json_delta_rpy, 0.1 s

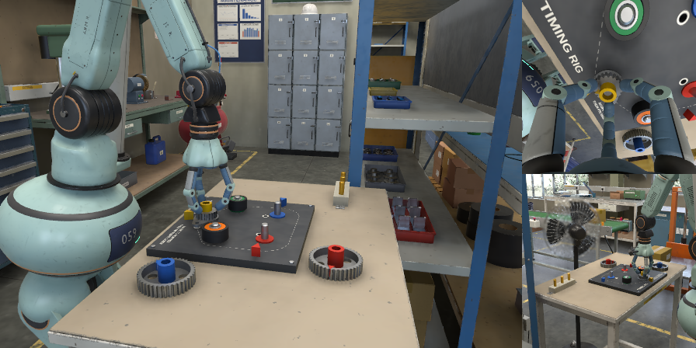R 275 -46 56, 0 0 -100, 65 -76 0, 38, tips 0 -28 146, 23 13 146, -23 13 146. Base. Camera 573 -834 359, -21 94 -27, 98 22 0

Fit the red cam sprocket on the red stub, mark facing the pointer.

{"arm": {"position": {"x": -0.1, "y": 0.0, "z": 9.0}, "grip": 0.28}}
